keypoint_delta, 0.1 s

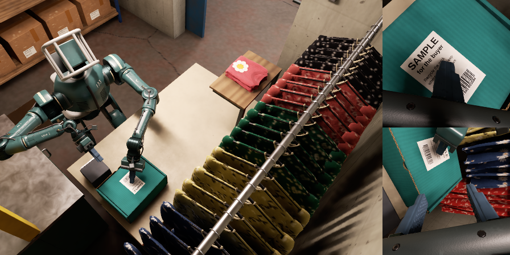R -417 1259 613, 63 56 -54, 41 -83 -38, 60. L -266 1370 546, -11 81 -57, -98 0 19, 0. Base. Camera 1501, 2 84 54, 100 -3 0

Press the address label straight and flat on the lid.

R500500500 L499504501499499500499499500 B500500500
